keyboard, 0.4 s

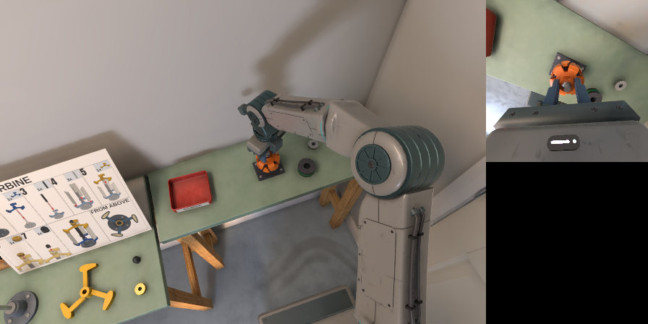R -13 811 445, -1 100 0, 68 1 74, 29. Base. Camera 907, -10 88 46, 99 11 0

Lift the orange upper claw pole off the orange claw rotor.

> r37 x10
